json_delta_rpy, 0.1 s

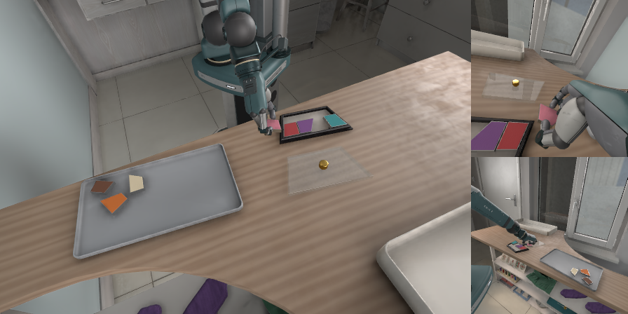R 327 374 62, -16 37 -92, 93 38 -1, 17, tips 17 24 107, 17 68 108, 6 44 67. Base. Camera 735 601 530, -46 -42 -78, -58 81 -9

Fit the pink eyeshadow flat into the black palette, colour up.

{"arm": {"position": {"x": -23.5, "y": 10.4, "z": -2.9}, "rotation": {"roll": 0.3, "pitch": 0.1, "yaw": 2.9}, "grip": 0.14}}
